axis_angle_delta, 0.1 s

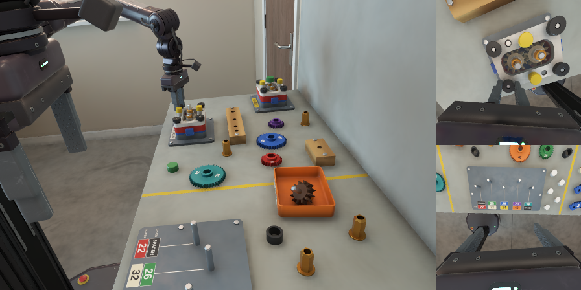R 339 -437 313, 0 0 -100, 0 -100 0, 110. L 447 299 85, 0 0 -100, -51 -86 0, 26. Base. Camera 483 -712 470, 8 87 -49, 99 -14 -9

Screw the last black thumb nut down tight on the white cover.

right position: 0.0 0.0 0.0; rotation: -0.43 -0.88 -0.20 0.1
left position: 0.0 0.0 0.1; rotation: 0.00 0.00 -1.00 29.5; gripper: 1.7
base: 0.0 0.0 0.0
